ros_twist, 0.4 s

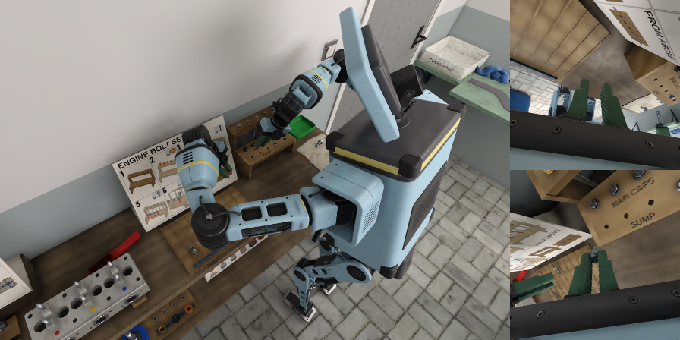R 428 116 203, 32 27 -91, -34 -86 -38, 11. L 433 288 162, -26 -38 -89, 45 -86 23, 18. Base. Camera -87 753 1002, 42 -50 -76, -71 -70 7

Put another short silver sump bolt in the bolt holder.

right_twist: {linear: {x: 0.067, y: -0.183, z: -0.061}, angular: {x: -0.67, y: 0.62, z: 0.66}}
right_gripper: {position: 0.000}
left_twist: {linear: {x: -0.006, y: 0.208, z: -0.172}, angular: {x: 0.46, y: -0.59, z: -0.81}}
left_gripper: {position: 0.018}
cmd_vel: {linear: {x: 0.000, y: 0.000}, angular: {z: 0.000}}
